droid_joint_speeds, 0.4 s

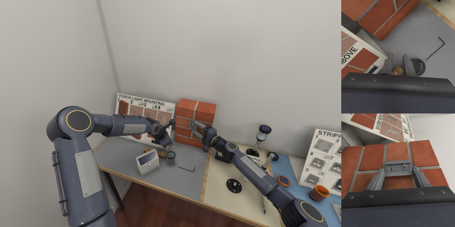R joints 24 96 77 69 -15 12 0, 696 100 183, 52 86 0, -1 1 100, 63. L joints 28 39 30 96 -40 26 -32, 593 218 125, 46 -27 -85, -72 -66 -19, 21. Torso joints 517. Base. Camera 56 30 746, 76 27 -59, 33 -94 0

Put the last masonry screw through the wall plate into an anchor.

[0.00, 0.00, 0.00, 0.00, 0.00, 0.00, 0.00, 0.51, -0.24, 0.18, -0.20, -0.41, 0.02, 0.79, 0.04, 0.81, 0.000, 0.000, 0.000, 0.000]
